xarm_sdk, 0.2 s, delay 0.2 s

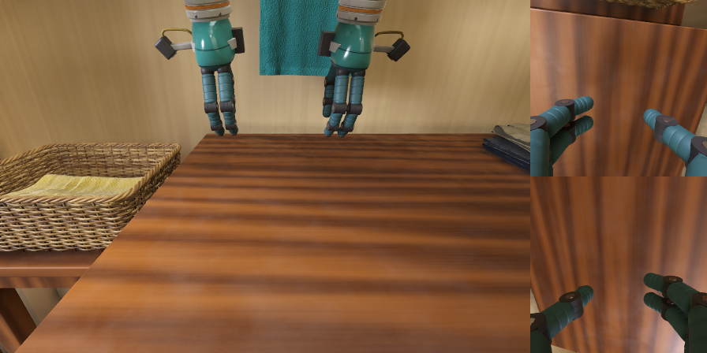R 629 -118 874, 27 6 -96, -96 -1 -27, 53, tips 0 -36 145, 12 34 146, -12 35 146. L 625 65 878, 29 -7 -96, 96 0 29, 53, tips 0 36 146, 12 -34 147, -12 -35 147. Base. Head 0 24. Camera 190 0 957, 91 0 -41, 0 -100 0
right.set_servo_cartesian([629.1, -117.9, 873.9, -164.1, 3.3, -88.4])
right.set_gripper_position(358)
right.move_thumb(0.0, -35.8, 145.5)
right.move_index(11.5, 34.3, 146.3)
right.move_middle(-11.5, 34.6, 146.4)
left.set_servo_cartesian([624.5, 64.9, 878.1, 163.3, 3.9, 88.8])
left.set_gripper_position(358)
left.move_thumb(0.0, 35.6, 145.5)
left.move_index(11.5, -34.5, 146.8)
left.move_middle(-11.5, -34.9, 146.6)
base.move(0.0, 0.0, 0.0)
head.move(0.1, 24.0)

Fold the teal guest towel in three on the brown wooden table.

right.set_servo_cartesian([629.2, -117.7, 873.9, -164.1, 3.2, -88.4])
right.move_thumb(0.0, -35.2, 145.4)
right.move_index(11.5, 34.4, 146.3)
right.move_middle(-11.5, 35.0, 147.1)
left.set_servo_cartesian([624.6, 65.1, 878.0, 163.4, 4.0, 88.8])
left.move_thumb(0.0, 35.2, 145.2)
left.move_index(11.5, -34.4, 146.9)
left.move_middle(-11.5, -35.2, 146.7)
base.move(0.0, -19.2, 0.0)
